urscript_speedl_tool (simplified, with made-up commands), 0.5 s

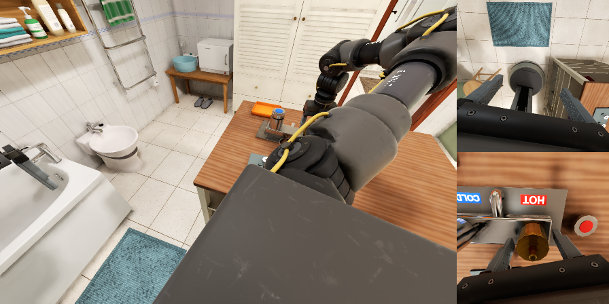R 359 458 587, 0 100 0, 99 0 -15, 73. L -353 258 121, 0 100 0, 52 0 86, 110. Base. Head -59 46. Camera 542, 0 72 70, 100 0 0

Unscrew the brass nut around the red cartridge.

right: speedl(in_tool([-0.001, 0.000, -0.001, 0.00, 0.00, -0.01]), a=5)
right: rq_move(162)
left: speedl(in_tool([0.000, 0.000, 0.000, 0.00, 0.00, 0.00]), a=5)
left: rq_move(0)
set_base([0.000, 0.000, 0.000])
set_head([0.00, 0.00])
